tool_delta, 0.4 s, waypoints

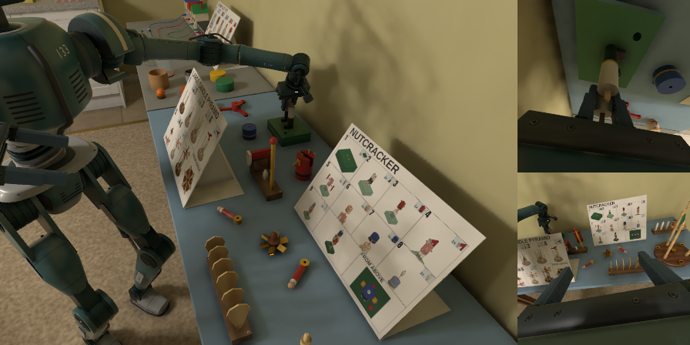R -320 319 441, 84 41 35, 41 -6 -91, 110. L 112 601 1173, -12 92 38, -95 0 -31, 23. Base. Camera 1474, 0 62 79, 100 0 0

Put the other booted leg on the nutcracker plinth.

R500500500 L504500509500500501487
